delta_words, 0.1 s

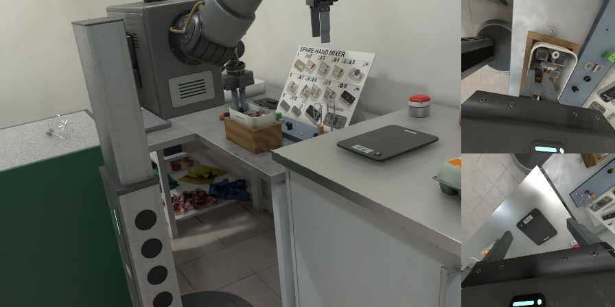R 210 169 1192, 0 100 0, -2 0 100, 110. L -18 437 1570, 0 100 0, 88 0 47, 15. Base. Camera 568, -4 36 93, 99 12 0

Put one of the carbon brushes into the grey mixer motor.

R right 0 L right 1 down 3 away 1 tipaway 0 close 14
